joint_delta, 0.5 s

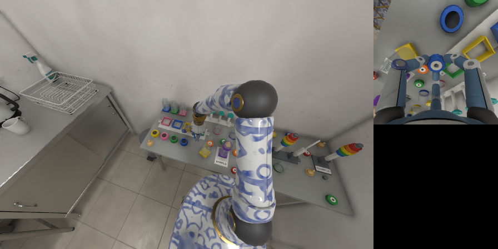R joints -23 36 14 109 -14 36 31, 430 245 898, 0 0 -100, 97 24 0, 34, tips 0 -23 146, 22 13 146, -22 13 146. Torso joints 577. Base. Camera 10 175 1593, 56 19 -80, 32 -95 0

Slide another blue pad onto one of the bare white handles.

R663404545503528599260485t500508497i490494496m510494496 B500500500
